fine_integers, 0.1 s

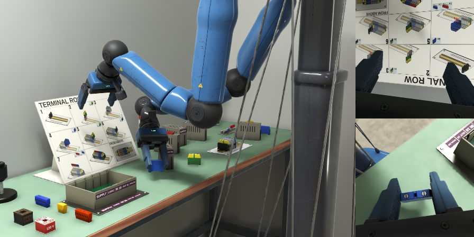R 336 146 61, -57 43 -70, 53 84 8, 46. L 532 216 248, 63 -23 -74, 34 94 0, 94. Base. Camera -564 1248 490, 59 -79 -20, -80 -60 0
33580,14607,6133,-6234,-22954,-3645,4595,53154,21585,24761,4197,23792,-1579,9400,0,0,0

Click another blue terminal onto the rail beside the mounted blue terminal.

34131,13275,8280,-4863,-23661,-4774,3649,53165,21577,24757,4199,23795,-1569,9400,-18,2,1
